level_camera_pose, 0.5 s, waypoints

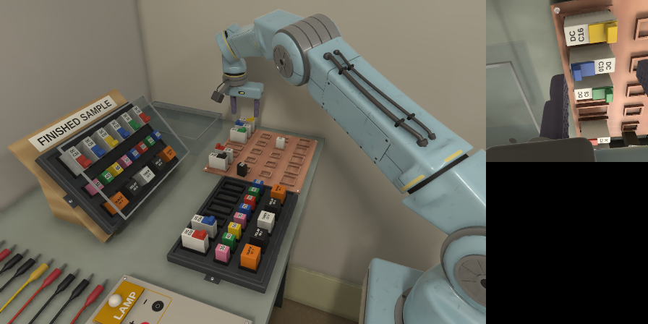R -15 416 871, 3 100 8, 96 -1 -29, 56. Base. Camera 1351, 1 57 82, 100 -1 0
R496604468503600508596499471056 B500500500

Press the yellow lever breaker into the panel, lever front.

R496605470503600508594500465056
